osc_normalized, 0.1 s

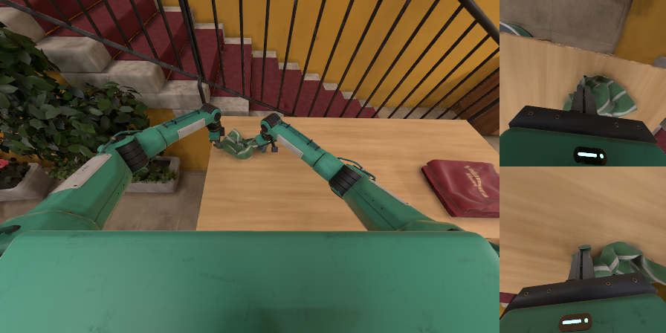R 693 -77 900, 15 7 -99, -43 90 -1, 3. L 716 171 906, 0 -1 -100, 100 1 0, 2. Base. Head 0 57. Camera 128 0 1606, 53 0 -84, 0 -100 0

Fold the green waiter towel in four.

[-0.041, -0.026, 0.085, 0.004, 0.019, 0.082, 0.98, -0.056, -0.003, 0.086, -0.007, -0.003, -0.001, 0.96, 0.000, 0.000, 0.000, 0.000, 0.000]
